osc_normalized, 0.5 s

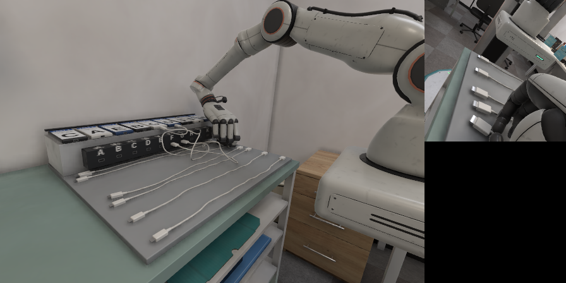R 582 -98 8, -15 4 -99, -95 26 15, 0, tips 25 60 152, 26 80 155, 9 62 102, -14 58 90, -30 56 82. Base. Camera 123 546 254, 62 -74 -27, -76 -65 5

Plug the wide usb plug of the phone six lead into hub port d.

[0.001, -0.001, 0.081, 0.000, 0.000, 0.000, 1.00, 0.000, 0.000, 0.000, 0.000, 0.000, 0.000, 0.000, 0.000, 0.000, 0.000, 0.000, 0.000, 0.000, 0.000, 0.000, 0.000, 0.000, 0.000]
